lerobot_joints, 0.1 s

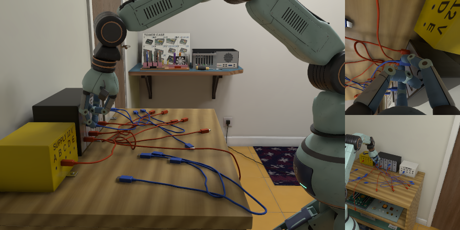R joints -12 35 69 -15 54 32, 634 93 909, 24 -12 -96, 94 -21 26, 22, tips 0 29 102, 11 -1 146, -16 6 150. Torso joints 185. Base. Camera 405 944 1160, 2 -96 -26, -100 -2 -1
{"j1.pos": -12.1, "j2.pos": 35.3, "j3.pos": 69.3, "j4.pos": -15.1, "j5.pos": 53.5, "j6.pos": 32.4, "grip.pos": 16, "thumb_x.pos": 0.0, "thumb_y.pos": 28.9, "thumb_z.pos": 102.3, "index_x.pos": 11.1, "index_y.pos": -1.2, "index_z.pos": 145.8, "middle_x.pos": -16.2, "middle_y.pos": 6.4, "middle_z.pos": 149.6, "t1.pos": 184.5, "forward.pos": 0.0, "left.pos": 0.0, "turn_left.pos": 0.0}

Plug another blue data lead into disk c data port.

{"j1.pos": -12.2, "j2.pos": 34.7, "j3.pos": 70.4, "j4.pos": -15.8, "j5.pos": 51.5, "j6.pos": 33.2, "grip.pos": 5, "thumb_x.pos": 0.0, "thumb_y.pos": 28.8, "thumb_z.pos": 101.8, "index_x.pos": 0.1, "index_y.pos": 1.4, "index_z.pos": 141.6, "middle_x.pos": -2.2, "middle_y.pos": 1.3, "middle_z.pos": 143.5, "t1.pos": 184.5, "forward.pos": -0.1, "left.pos": -0.1, "turn_left.pos": 0.0}
